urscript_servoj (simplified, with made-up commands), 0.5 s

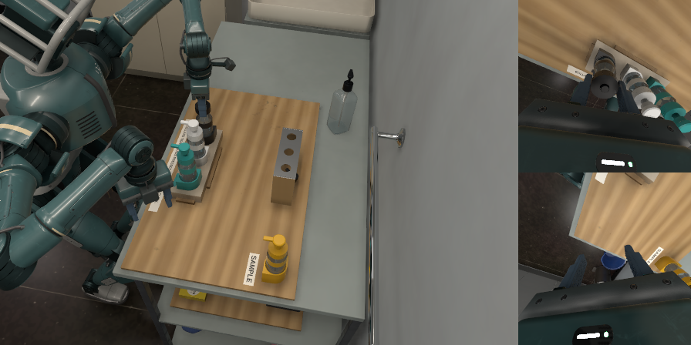R joints 111 63 -84 116 -70 108 -73, 369 -269 205, 0 0 -100, 77 63 0, 69. L joints 129 35 -111 113 -60 82 84, 382 121 172, 0 0 -100, 25 -97 0, 44. Torso joints 261. Base. Camera 681 -761 1004, -9 63 -78, 98 18 3
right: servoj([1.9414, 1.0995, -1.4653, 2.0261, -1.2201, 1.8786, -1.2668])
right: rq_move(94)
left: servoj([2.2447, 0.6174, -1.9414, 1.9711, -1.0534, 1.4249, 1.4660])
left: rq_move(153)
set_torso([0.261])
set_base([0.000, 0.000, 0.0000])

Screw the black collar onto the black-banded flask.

right: servoj([1.9410, 1.0989, -1.4655, 2.0253, -1.2205, 1.8786, -1.2672])
left: servoj([2.2199, 0.6179, -1.9567, 1.9882, -1.0843, 1.3956, 1.4785])
left: rq_move(176)
set_base([0.000, 0.000, -0.0005])
